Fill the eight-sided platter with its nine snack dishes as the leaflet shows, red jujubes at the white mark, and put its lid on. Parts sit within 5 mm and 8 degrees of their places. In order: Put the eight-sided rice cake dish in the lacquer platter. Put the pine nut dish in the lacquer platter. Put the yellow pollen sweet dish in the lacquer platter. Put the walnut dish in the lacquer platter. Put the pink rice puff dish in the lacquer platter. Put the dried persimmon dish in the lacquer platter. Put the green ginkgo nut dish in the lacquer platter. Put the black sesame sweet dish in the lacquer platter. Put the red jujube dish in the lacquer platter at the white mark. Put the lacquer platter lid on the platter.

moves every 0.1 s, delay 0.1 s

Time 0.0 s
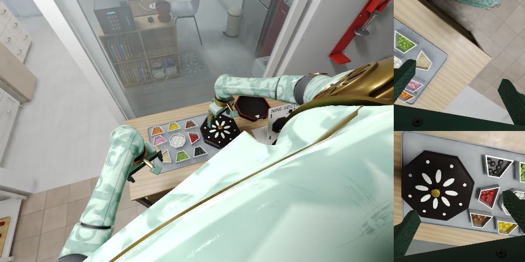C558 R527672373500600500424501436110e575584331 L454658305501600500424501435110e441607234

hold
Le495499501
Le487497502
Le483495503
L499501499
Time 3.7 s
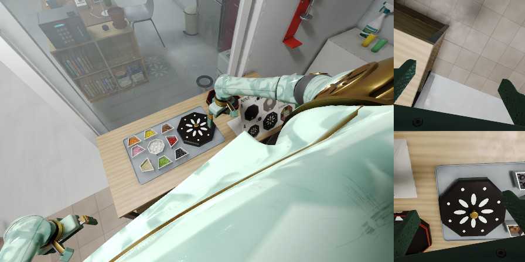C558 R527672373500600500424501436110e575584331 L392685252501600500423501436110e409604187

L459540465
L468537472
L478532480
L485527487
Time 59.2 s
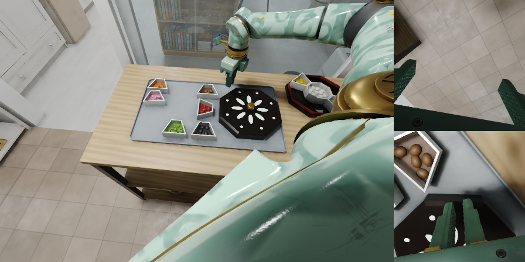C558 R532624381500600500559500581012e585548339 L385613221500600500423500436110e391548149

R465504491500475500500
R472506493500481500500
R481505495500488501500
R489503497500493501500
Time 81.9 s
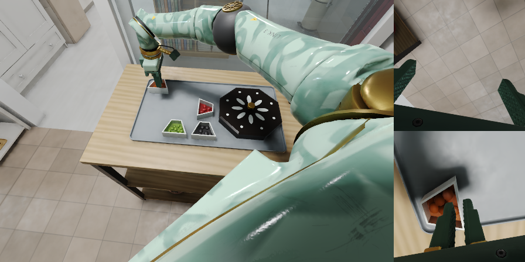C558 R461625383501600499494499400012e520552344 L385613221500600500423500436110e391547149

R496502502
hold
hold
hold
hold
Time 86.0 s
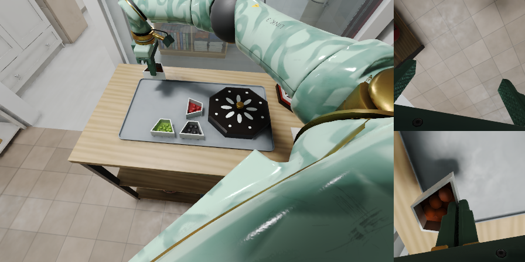C558 R459613385500600500490500401002e516546345 L385613221500600500423500436110e389547150

R502500499 B463464500
B463463501
B464464501
B467467500
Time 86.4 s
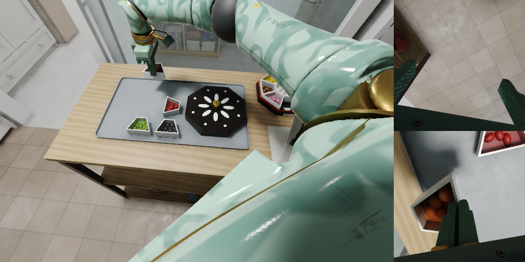C558 R459613384500600500490500400002e518546345 L385613221500600500423500436110e391547149

B471472500
B477478500
B485485500
B493493500
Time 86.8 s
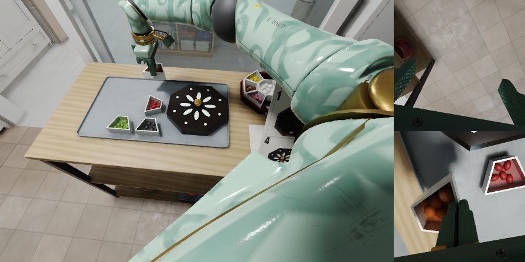C558 R459613384500600500490500400002e516546345 L385613221500600500423500436110e389548149

hold
hold
hold
hold
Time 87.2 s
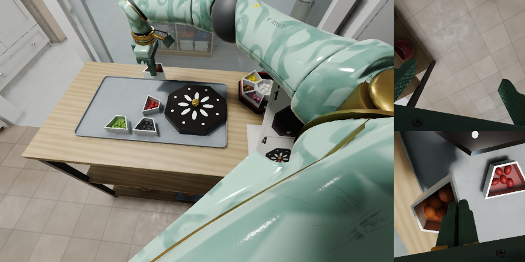C558 R459613384500600500490500400002e519546344 L385613221500600500423500436110e391547149

hold
hold
hold
hold
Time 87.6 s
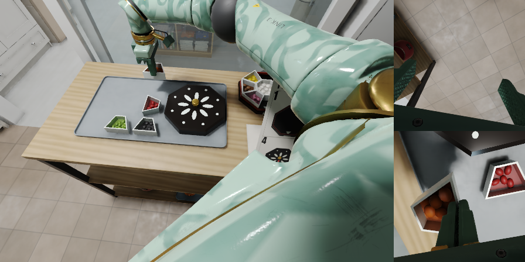C558 R459613384500600500490500400002e518546344 L385613221500600500423500436110e391547149

R505500500500498500500
R511500501500494500500
R522500502500489500500
R532500503500485500500
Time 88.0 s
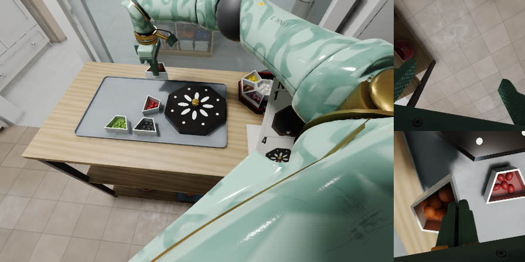C558 R462613385500600500496500400002e521545345 L385613221500600500423500436110e391547149

R544500505499479500500
R553500507499474500500
R561500507500470500500
R566500507500468500500
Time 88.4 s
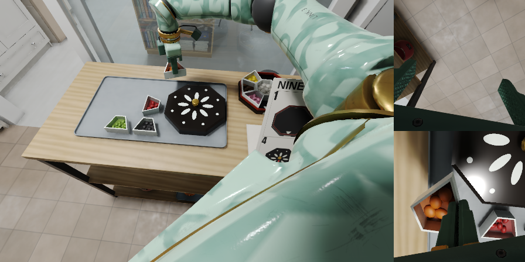C558 R482613387500600500530500405002e539543350 L385613221500600500423500436110e391547149

R568500508499467500500
R568500508499466499500
R568500508500466499500
R568500508500466500500
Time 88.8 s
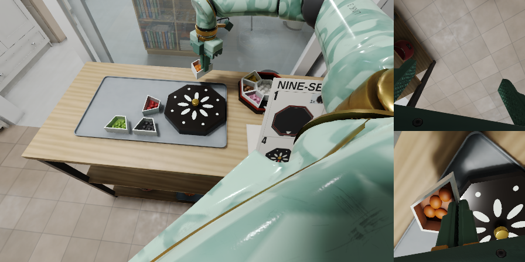C558 R511613391500600501572500431002e564541348 L385613221500600500423500436110e391547149

R568500508500467500500
R568500508500467500500
R567500508500467500500
R566500508500466499500
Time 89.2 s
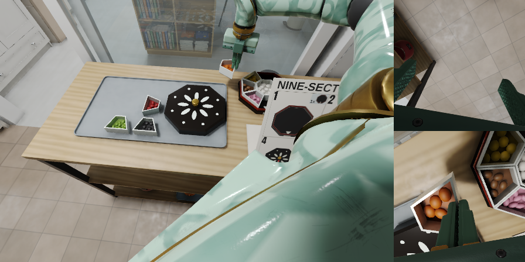C558 R541613394499600501596501474002e584540341 L385613221500600500423500436110e391547149

R567500508500466499500
R567500509500467500500
R565501508500468500500
R561503507500469500500
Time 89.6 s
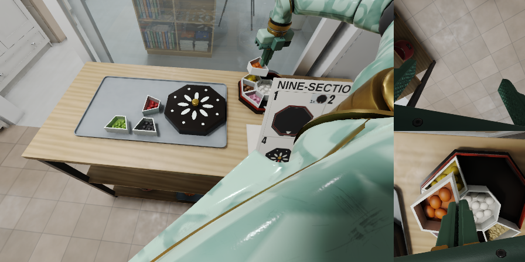C558 R570613398500600500597500523002e595540333 L385613221500600500423500436110e391547149

R552507506501473500500
R542512505501478499500
R531515504501484499500
R520516503500490500500
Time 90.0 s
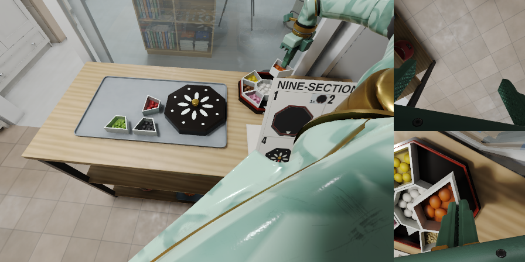C558 R591617400500600501582500557002e599541330 L385613221500600500423500436110e391547149

R510513501500495500500
R503510500
R501505500
hold
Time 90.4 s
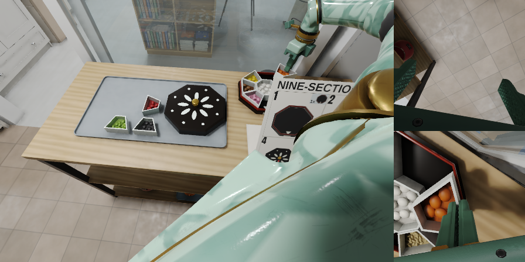C558 R595622400500600501578500562002e597542332 L385613221500600500423500436110e391547149

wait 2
R500501499
R499502500500499501500
R499503500
R499503500
